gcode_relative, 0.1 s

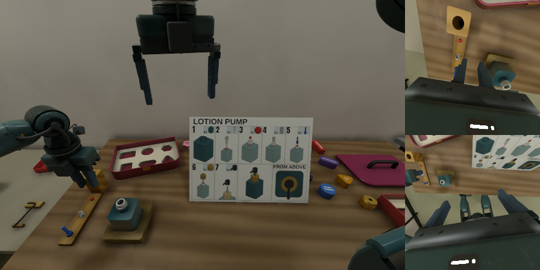R 412 -59 402, 0 0 -100, 0 -100 0, 110. L 499 225 128, -1 -2 -100, -26 -96 2, 26. Base. Head -15 34. Camera 115 -23 511, 80 -21 -57, -26 -97 0

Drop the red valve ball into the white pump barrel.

T2 G91 G1 X6.7 Y8.9 Z-16.2
